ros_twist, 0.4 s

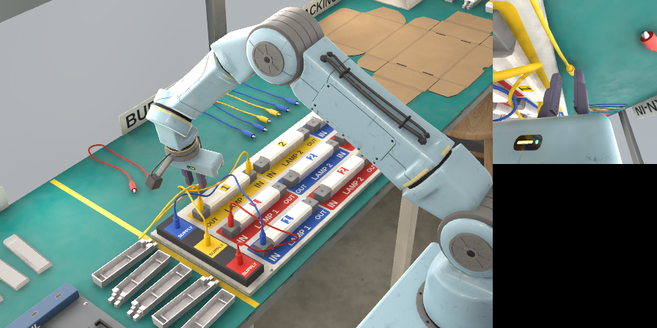R 670 16 836, 4 -19 -98, 97 25 -1, 20. Base. Camera -180 797 1750, 53 -59 -61, -77 -64 -4

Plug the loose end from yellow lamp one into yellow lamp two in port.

twist: {linear: {x: 0.003, y: -0.005, z: -0.034}, angular: {x: 0.03, y: 0.01, z: -0.09}}
gripper: {position: 0.020}
cmd_vel: {linear: {x: 0.000, y: 0.000}, angular: {z: 0.000}}
